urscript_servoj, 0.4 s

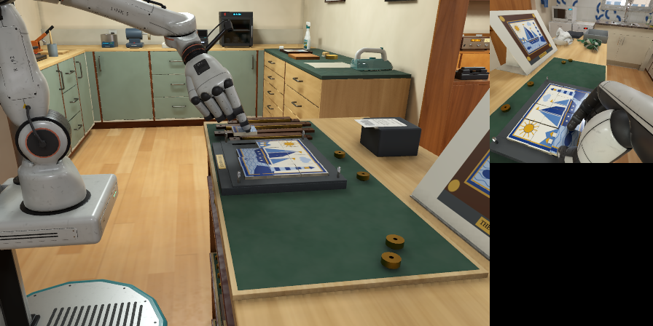R joints -14 -14 124 -71 73 116, 551 -50 92, 51 0 -86, 0 -100 0, 19, tips 21 38 177, 21 93 178, 10 64 89, -15 61 80, -31 60 73. Torso joints 330. Base. Camera 428 -999 346, 12 93 -36, 99 -13 1
servoj([-0.2376, -0.2401, 2.1670, -1.2347, 1.2658, 2.0304])
rq_move(220)
set_thumb([0.021, 0.038, 0.177])
set_index([0.021, 0.093, 0.178])
set_middle([0.010, 0.064, 0.089])
set_ring([-0.015, 0.061, 0.080])
set_little([-0.031, 0.060, 0.073])
set_torso([0.330])
set_base([0.000, 0.000, 0.0000])

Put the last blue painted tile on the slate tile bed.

servoj([-0.1728, -0.2560, 2.1927, -1.1354, 1.1589, 2.0076])
rq_move(248)
set_thumb([0.022, 0.056, 0.172])
set_index([0.023, 0.076, 0.173])
set_middle([0.009, 0.063, 0.089])
set_ring([-0.015, 0.061, 0.079])
